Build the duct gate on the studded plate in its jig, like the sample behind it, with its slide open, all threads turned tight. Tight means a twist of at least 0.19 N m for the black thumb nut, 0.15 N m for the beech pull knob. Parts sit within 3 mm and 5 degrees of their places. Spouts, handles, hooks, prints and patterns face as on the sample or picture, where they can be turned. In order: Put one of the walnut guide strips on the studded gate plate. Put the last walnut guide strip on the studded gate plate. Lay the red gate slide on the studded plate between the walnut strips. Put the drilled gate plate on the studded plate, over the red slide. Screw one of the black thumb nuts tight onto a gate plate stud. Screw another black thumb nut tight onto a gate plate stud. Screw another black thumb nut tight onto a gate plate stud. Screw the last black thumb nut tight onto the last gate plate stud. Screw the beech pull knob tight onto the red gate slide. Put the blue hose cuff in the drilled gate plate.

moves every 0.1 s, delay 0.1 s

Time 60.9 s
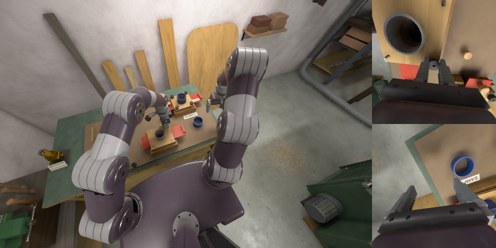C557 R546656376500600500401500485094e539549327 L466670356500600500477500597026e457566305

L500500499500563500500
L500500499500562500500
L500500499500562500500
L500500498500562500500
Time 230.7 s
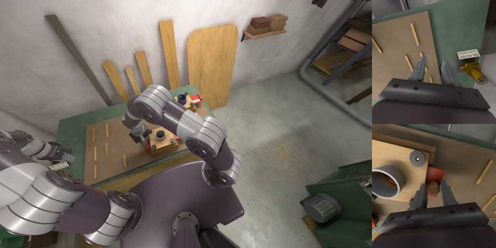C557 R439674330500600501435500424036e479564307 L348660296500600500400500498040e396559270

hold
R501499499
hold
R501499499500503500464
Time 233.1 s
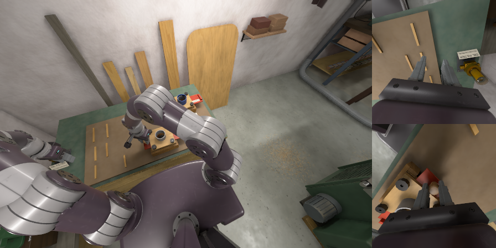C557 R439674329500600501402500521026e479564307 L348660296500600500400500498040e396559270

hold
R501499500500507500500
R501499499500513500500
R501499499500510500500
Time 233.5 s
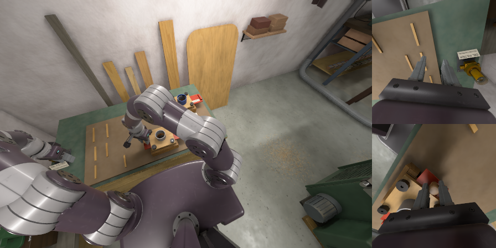C557 R439674329501600501404500528026e479564307 L348660296500600500400500498040e396559270

hold
hold
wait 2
R502499499500507500500
R502499499500512500500
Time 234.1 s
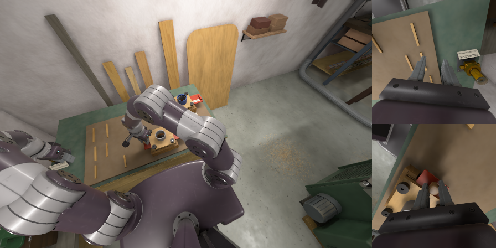C557 R439674329501600501406500533026e479564307 L348660296500600500400500498040e396559270

R502499499500509500500
hold
hold
hold
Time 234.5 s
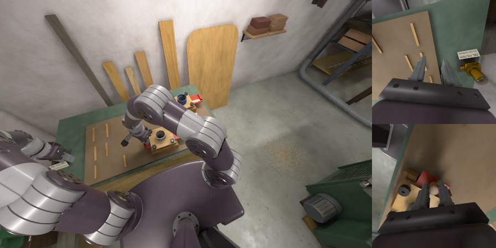C557 R439674329500600501410500543026e479564307 L348660296500600500400500498040e396559270

hold
R501499500500506499500
R501499500500510499500
R502499499500508500500
hold
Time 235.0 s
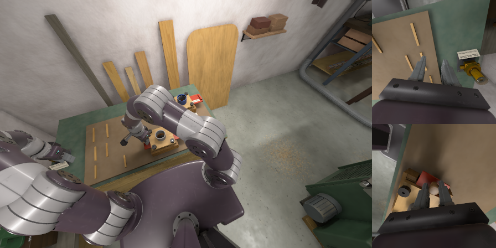C557 R439674329501600501412500548026e479565307 L348660296500600500400500498040e396559270

R502499499
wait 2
R501499497
R501499496
R501499495
hold
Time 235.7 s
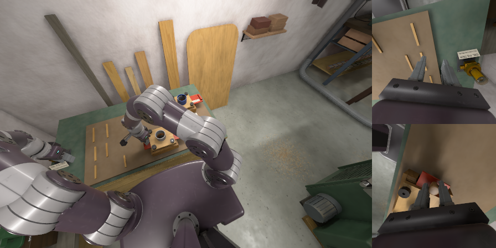C557 R438674329500600502412500548026e479564306 L348660296500600500400500498040e396559269

hold
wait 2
R501499499500500500500
hold
hold
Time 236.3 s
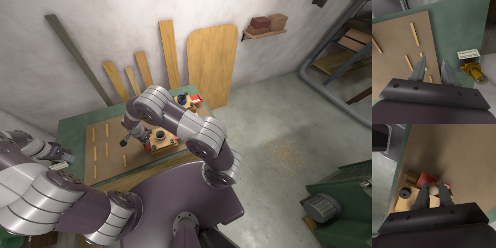C557 R438674328500600502412500548026e479564306 L348660296500600500400500498040e396559269

hold
R502499500500501500540
R502499500500502500540
R502499499500503500540
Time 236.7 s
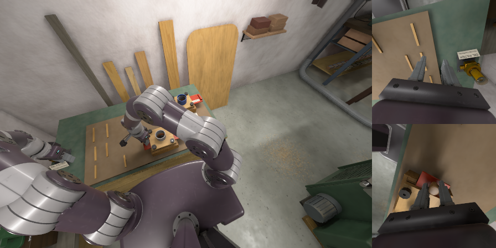C557 R438674329500600502412500548040e479564306 L348660296500600500400500498040e396559270

R502499499500503499517
hold
R501494499500500500500
R501485499
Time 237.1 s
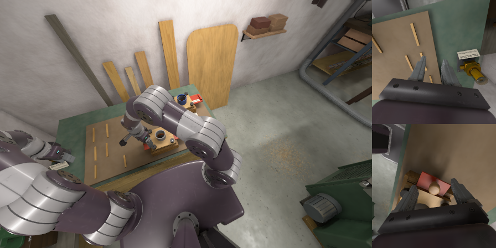C557 R439674329501600502414501551083e478564306 L348660296500600500400500498040e396559270

R507473502
R515463506
R527467512
R540479518
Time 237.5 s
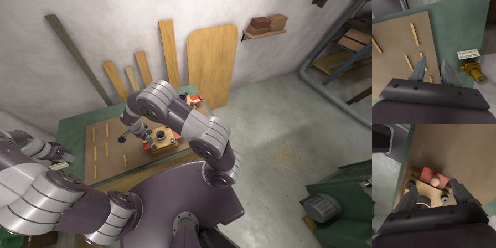C557 R441664330501600502414500551083e484558305 L348660296501600500400501498040e396559270

R548492522
R551499523
R551504522499499499500
R551505523
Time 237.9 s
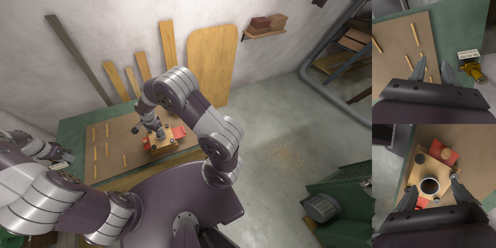C557 R458659338500600501414500551083e495551308 L348660296501600500400501498040e396559270

R552506523
R553506523
R552505523
R552505523
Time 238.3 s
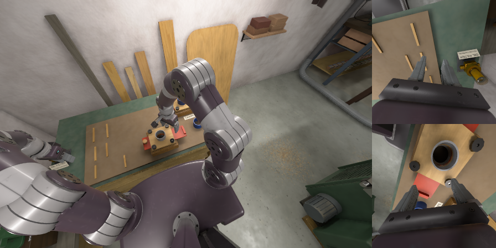C557 R479662347500600500413500550083e505550313 L348660296501600500400501498040e396559270

R552506523
R553506523
R553506523500499500500
R551506522
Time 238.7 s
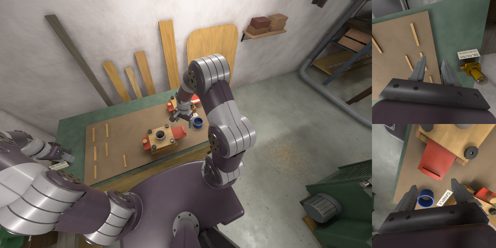C557 R499664357500600499414501550083e515550320 L348660296501600500400501498040e395559270

R547508520
R541510517
R530511513
R519511508
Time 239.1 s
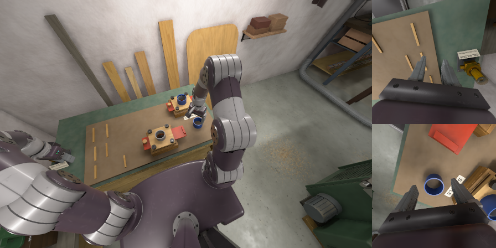C557 R518668365499600499413500549083e524553326 L348659296500600500400500498040e395559269

R510509504
R505507501
R502506500
R501504499
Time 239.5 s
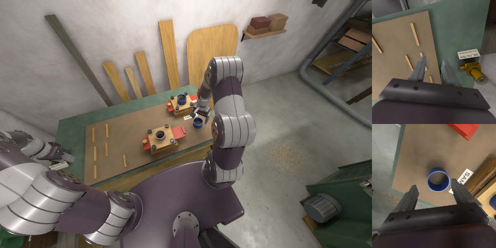C557 R523672367500600499413500549083e527556329 L348659296500600500400500498040e395559269

hold
R501500499
hold
hold
R498507504500499500500
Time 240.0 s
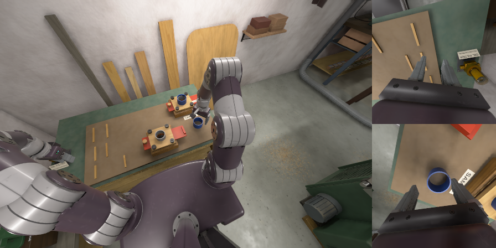C557 R523673367500600499413501549083e527557330 L348659296500600500400500498040e395559269

R495515507500498500500
R495523507
R498527505501499500500
R500524502501499500500
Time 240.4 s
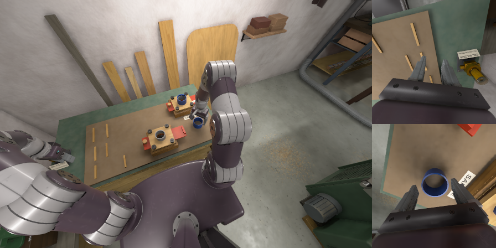C557 R521680370500600499412501548083e525562334 L348660296500600500400500498040e395559269

R501517499
R501508498
hold
hold
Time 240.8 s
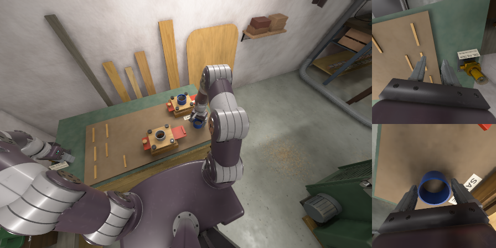C557 R521686370501600500412501547083e525567338 L348659296500600500400500498040e395559269

R500499499500500500460
R500500499500500500460
R501500499500500500460
R501500499500500500490
R501500499500500500490
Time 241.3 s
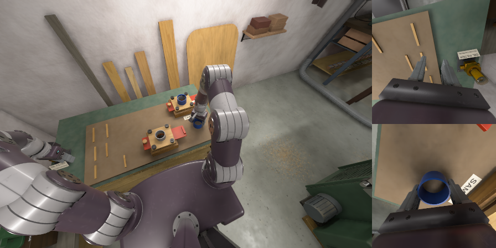C557 R521686370500600500412501547069e524567338 L348659296500600500400500498040e395559269

R501500500500500500490
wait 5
R501492499
R500482499
R495470497
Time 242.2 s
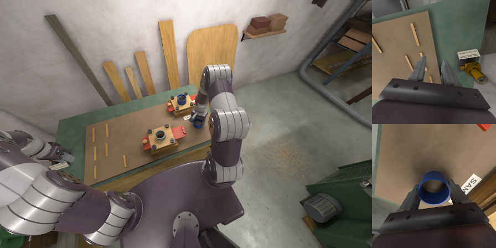C557 R521686370500600500412501547069e525567337 L348660296500600500400500498040e395559269

R489462493
R478461487
R467465482
R459473477
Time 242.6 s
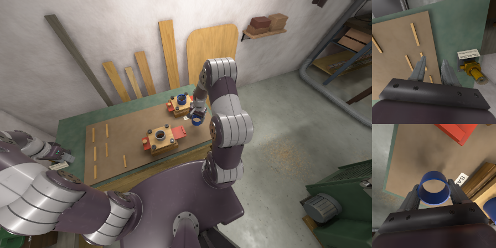C557 R516672368501600500412501547069e522556329 L348659296500600500400500498040e395559269

R455480475
R453484474
R452485473
R452486473
